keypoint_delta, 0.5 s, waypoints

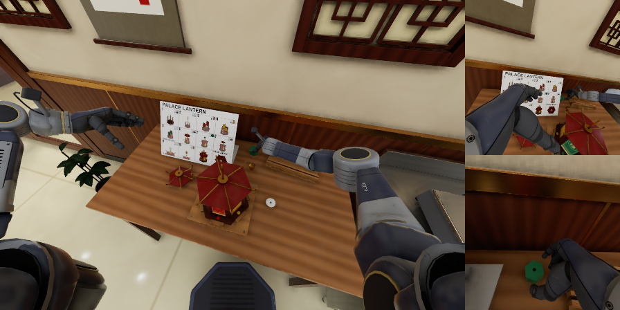R 137 668 608, -41 87 29, 58 1 81, 41, tips 15 9 124, 15 85 125, 7 43 74, -10 40 66, -22 39 59. L -319 349 381, 78 62 -11, -15 0 -99, 96, tips 15 12 123, 21 -106 124, 4 -106 125, -13 -107 122, -28 -104 102. Base. Camera 738, 0 77 64, 100 0 0

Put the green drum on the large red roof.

R492544520497500497503500503t500500500i500500500m500500500r500500500l500500500 L500500500500500500500500500 B500500500
